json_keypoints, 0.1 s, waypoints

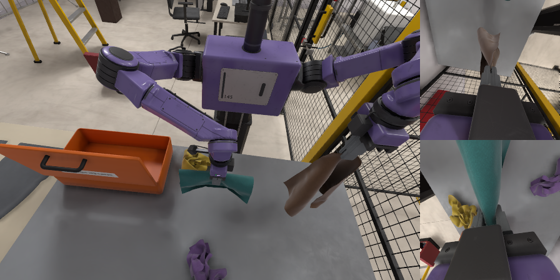R 421 -76 1041, 0 0 -100, 100 -1 0, 27. L 444 233 1282, 0 0 -100, -100 1 0, 2. Base. Camera 745 -98 1657, -62 -2 -78, -9 99 4
{"right": {"points": [421.7, -75.9, 1161.2, 398.2, -76.0, 1041.2, 444.8, -76.6, 1041.1]}, "left": {"points": [444.7, 233.7, 1401.7, 433.1, 233.3, 1281.7, 455.6, 233.0, 1281.7]}, "base": [0.0, 0.0, 0.000]}

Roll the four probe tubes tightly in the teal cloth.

{"right": {"points": [421.0, -76.5, 1162.3, 400.5, -76.2, 1042.3, 441.6, -76.4, 1042.3]}, "left": {"points": [444.4, 233.0, 1402.1, 433.5, 233.6, 1282.2, 453.5, 233.1, 1282.0]}, "base": [0.1, 0.0, -0.013]}
